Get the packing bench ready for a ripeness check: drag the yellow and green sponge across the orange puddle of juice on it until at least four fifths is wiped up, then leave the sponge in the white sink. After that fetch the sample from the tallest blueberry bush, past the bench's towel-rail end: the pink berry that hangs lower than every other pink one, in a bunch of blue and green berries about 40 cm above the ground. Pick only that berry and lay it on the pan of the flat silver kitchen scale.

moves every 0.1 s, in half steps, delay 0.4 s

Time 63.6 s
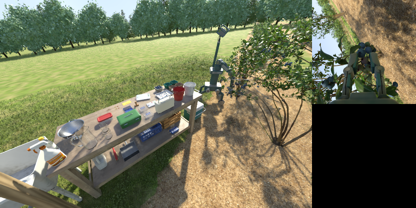C535 R883839742465537414536590524020

hold
hold
hold
hold
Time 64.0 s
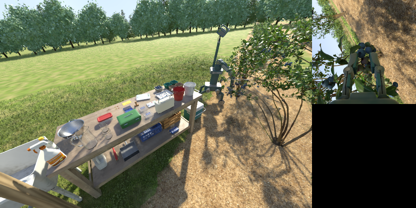C535 R883839743465537414536590524020

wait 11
R500496500496498501500
R502496499493496504500
hold
R502494499498498501500
R502492499497498503500
R501490498498498508500
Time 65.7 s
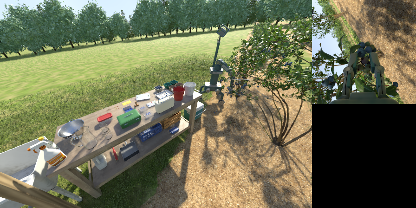C535 R883839743466536413536591523020

R496488499498496514500
R495484496499494518500
R494484498499494518500
R497486497497494516500
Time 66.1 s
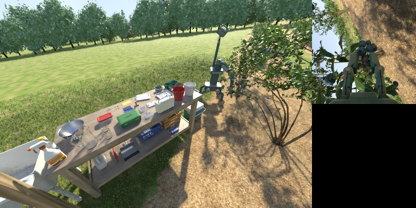C535 R884838742466532412533592521020

R498490499499496510500
hold
hold
hold
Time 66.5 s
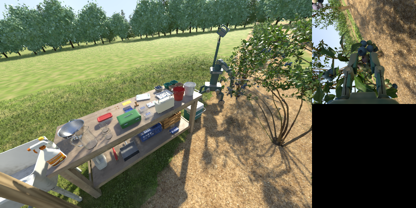C535 R883836742466528410520595522020

hold
hold
R498498499
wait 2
R500496500
hold
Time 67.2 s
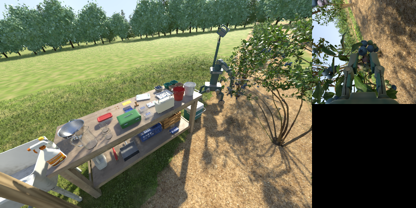C535 R883835741467526409515596522020

R500494500
R500492500498500506500
R500488500499500510500
hold
R500494500499500502500
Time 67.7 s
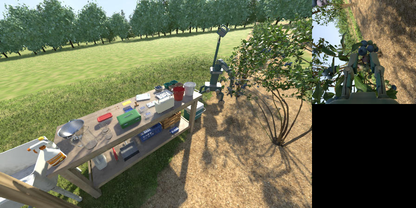C535 R883835741467526409515596522020

hold
R498496499500500500495
hold
hold
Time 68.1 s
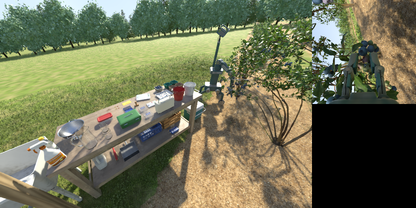C535 R883834741465524409511597522020

hold
hold
hold
R500494500500500506500
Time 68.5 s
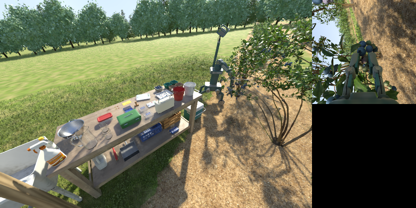C535 R883834741465524409511597522015

R500494500501500511500
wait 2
R499496502500500500495
hold
R500496500
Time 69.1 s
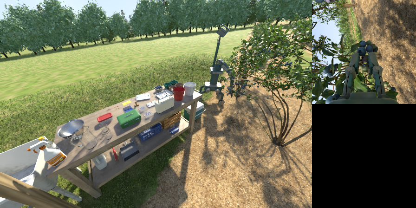C535 R883834741464523409507597522015

R500496500498500499497
hold
R500496500500500500500
hold
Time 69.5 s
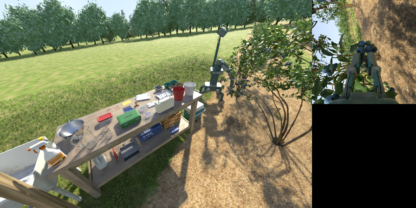C535 R883834741464523410506597523011

R498496501500500500495
R498496501500500500495
R500496500500500500507
hold
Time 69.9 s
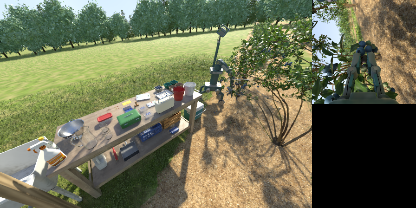C535 R883834741464523409506597522010

hold
hold
hold
hold
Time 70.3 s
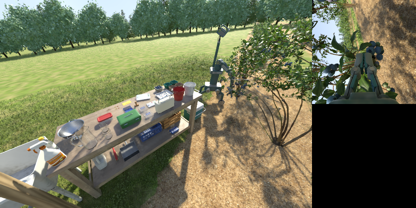C535 R883834741464523409506597522000

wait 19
R499496502
R499496504
R499496504
R499496504
R499496504
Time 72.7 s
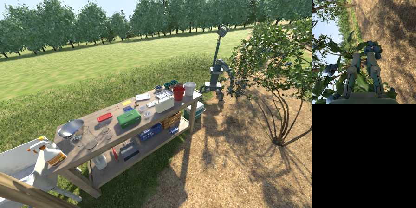C535 R883834741464523409506597522010

R499496504498500499500
hold
R499496502
hold
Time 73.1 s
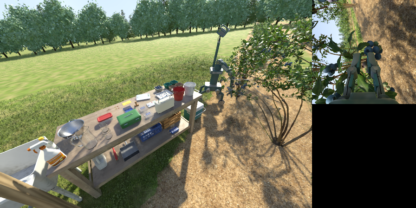C535 R883834741464523409506597522010

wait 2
R496502505499504487500
R491510508497508474500
R490512507497508468500
R490512507496508470500
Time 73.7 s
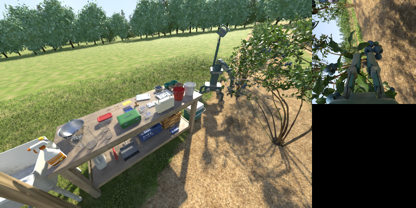C535 R883833742464522409506597522010

R493506502497506480500
R496502499499504489500
R497498495
hold
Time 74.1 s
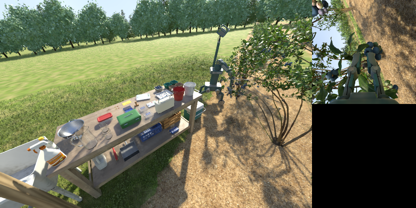C535 R882836743464527411525595519010

R499498498
R499498498502498501500
hold
hold
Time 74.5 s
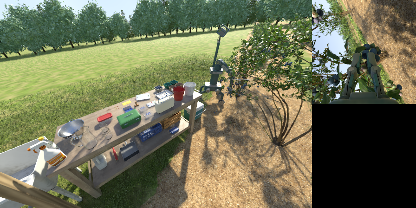C535 R881837743464529411532593517010

hold
R498496499
R499496498501500498500
R499498498
R500500500502502499500
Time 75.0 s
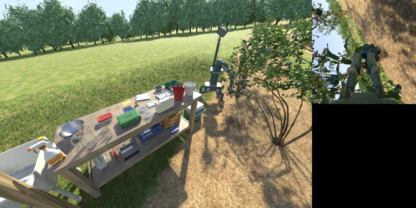C535 R881837742465530411532593518010

hold
R500498500
hold
hold
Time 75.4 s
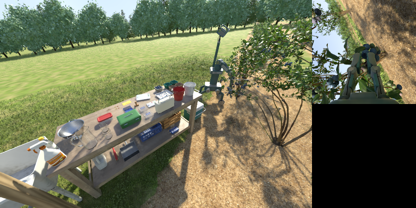C535 R881838742465530412532593519010

hold
R502496507500498500500
R504498514500498500512
R505500512501498498500
R505502506501498496500
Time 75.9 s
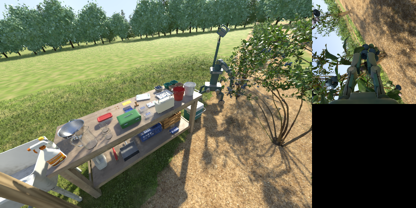C535 R881838742464531412533592519010

R504500501501498496500
R504500501501498498500
R502498499501498498500
R503498497501498498500
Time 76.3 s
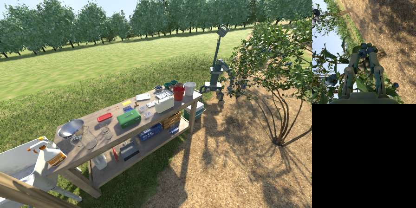C535 R882838744465532412533592520022

R501496496500498500500
hold
hold
hold
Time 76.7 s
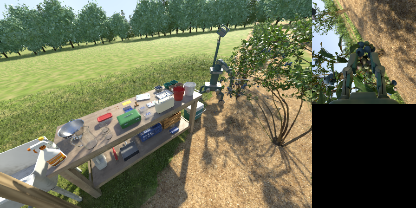C535 R882839744467533411534591521022

R500494500502496509500
R498494499505492520500
R497492497503490524500
R497492497503490524500
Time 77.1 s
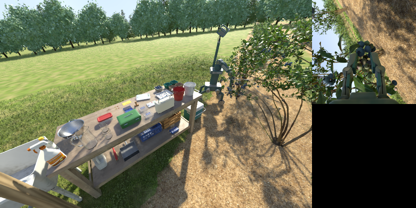C535 R883839743468533411534591522022

R499492496506492523500
R501494496507492521500
hold
hold
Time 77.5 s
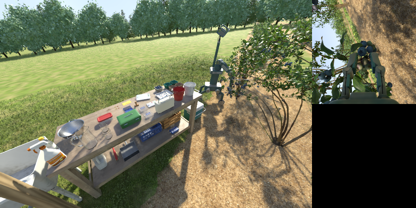C535 R882838742469531410519595526022

hold
R500498500498502493500
R498500499495504488500
R498500499496504491500
